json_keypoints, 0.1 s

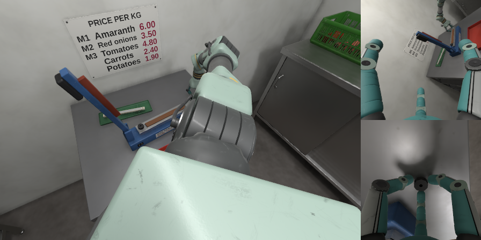R 171 -786 18, 0 0 -100, -99 11 0, 32, tips 0 -25 146, 21 12 146, -21 12 146. L 459 45 444, -9 -99 -7, -91 11 -41, 142, tips 0 82 147, 71 -41 147, -71 -41 147. Base. Head -73 51. Camera 47 -75 688, 19 -60 -77, -95 -30 0
{"right": {"points": [171.1, -786.5, 138.4, 197.4, -789.1, 18.5, 145.4, -783.2, 18.4], "thumb": [0.0, -24.7, 146.1], "index": [20.7, 11.8, 146.1], "middle": [-20.5, 12.4, 146.1]}, "left": {"points": [469.6, 163.9, 452.3, 385.1, 53.9, 410.7, 531.9, 35.5, 476.8], "thumb": [0.0, 82.0, 146.6], "index": [71.1, -41.1, 146.5], "middle": [-71.1, -41.0, 146.5]}, "base": [0.0, 0.0, 0.000], "head": [-1.267, 0.884]}

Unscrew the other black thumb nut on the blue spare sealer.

{"right": {"points": [170.9, -786.4, 138.7, 201.1, -789.5, 18.8, 141.3, -782.8, 18.7], "thumb": [0.0, -28.5, 146.1], "index": [24.4, 13.6, 146.0], "middle": [-24.3, 14.0, 146.1]}, "left": {"points": [469.5, 163.9, 452.2, 385.1, 53.9, 410.6, 531.8, 35.6, 476.9]}, "base": [-0.1, -0.1, 0.000]}
